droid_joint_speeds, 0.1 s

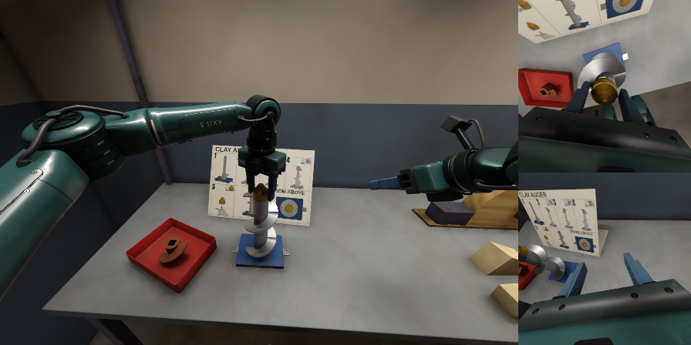R joints 117 82 -100 127 -101 56 31, 476 -283 1186, 73 27 -64, 34 -94 0, 68. L joints 106 13 -94 76 -76 93 33, 498 19 1131, 1 0 -100, -52 -86 -1, 53. Torso joints 457. Base. Camera 120 5 1410, 87 4 -50, 5 -100 0

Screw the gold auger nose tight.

[0.00, 0.00, 0.00, 0.00, 0.00, 0.00, 0.01, 0.39, 0.08, 0.01, -0.12, 0.02, 0.10, -0.09, 2.09, 0.52, 0.000, 0.000, 0.000, 0.00]
